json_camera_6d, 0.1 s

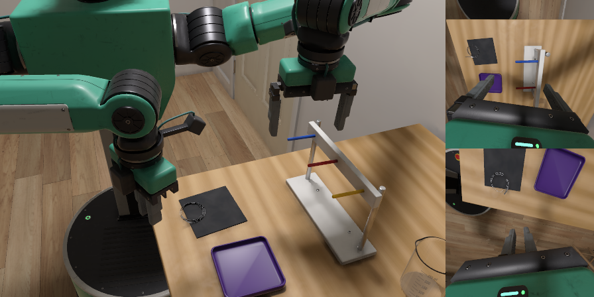R -119 104 632, -1 78 62, 68 46 -57, 18. L 148 -41 676, -1 78 63, 99 -9 12, 110. Camera 1403, 0 -78 -63
{"right": {"position": [-0.119, 0.104, 0.632], "rotation": [0.738, -0.415, 0.532, 0.675, 0.463, -0.574], "gripper": 0.018}, "left": {"position": [0.148, -0.041, 0.676], "rotation": [-0.153, -0.622, 0.768, 0.988, -0.091, 0.123], "gripper": 0.110}}

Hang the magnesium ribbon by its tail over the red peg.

{"right": {"position": [-0.109, 0.099, 0.651], "rotation": [0.839, -0.332, 0.431, 0.544, 0.527, -0.653], "gripper": 0.018}, "left": {"position": [0.148, -0.042, 0.676], "rotation": [-0.153, -0.621, 0.769, 0.988, -0.091, 0.123], "gripper": 0.110}}
